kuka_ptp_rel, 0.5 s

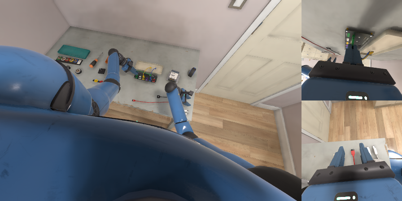R joints -34 13 84 -44 -110 -80, 476 -127 57, 15 -69 -71, -98 -22 0, 47. L joints 30 35 51 39 -102 -111, 572 344 55, 8 -66 -74, 99 12 0, 4. Torso joints 676. Camera 82 20 798, 37 15 -92, 37 -93 0

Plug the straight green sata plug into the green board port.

R: PTP_REL {A1 0.00, A2 0.16, A3 -0.26, A4 0.01, A5 0.02, A6 0.03}
L: PTP_REL {A1 0.01, A2 0.61, A3 -2.20, A4 -0.17, A5 1.19, A6 -0.97}
L: GRIP(0.0)
